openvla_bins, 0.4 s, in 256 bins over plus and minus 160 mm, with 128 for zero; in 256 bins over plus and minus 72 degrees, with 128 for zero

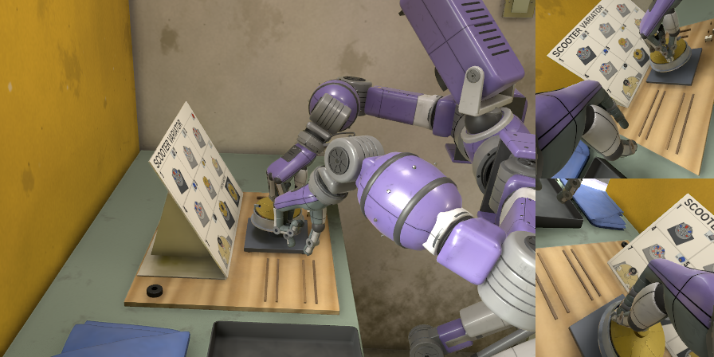R 41 65 1224, -3 92 40, -89 16 -43, 0, tips 13 38 124, 17 48 124, 6 44 67, -10 42 59. L 56 115 1003, -3 92 40, 75 28 -59, 11, tips 15 -28 124, 15 -65 125, 7 -43 74, -10 -40 66. Base. Camera 657, 2 -92 -40

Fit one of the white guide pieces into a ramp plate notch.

130 105 123 129 120 125 47 128 121 128 127 137 128 128 127 131 128 128 130 128 128 128 128 128 128 29 128 128 128 128 128 128 128 128 128 128 128 128 128 128 128
